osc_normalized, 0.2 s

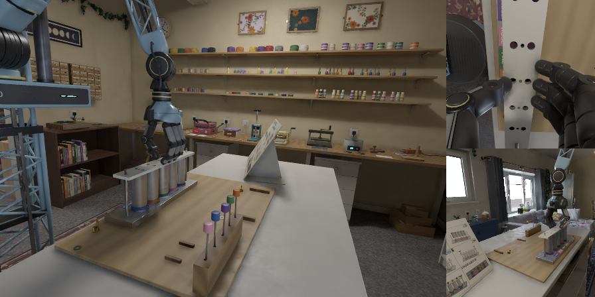R 531 219 174, 1 0 -100, 100 8 0, 29, tips 0 -25 175, 30 28 178, 0 28 178, -30 28 178. Base. Camera 1042 -391 369, -42 88 -21, 90 44 5

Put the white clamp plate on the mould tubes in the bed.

[0.001, 0.003, -0.007, 0.000, 0.000, 0.000, 0.80, 0.000, -0.028, 0.008, 0.000, 0.010, 0.000, 0.000, 0.016, 0.003, 0.000, 0.013, 0.003, 0.000, 0.000, 0.000]
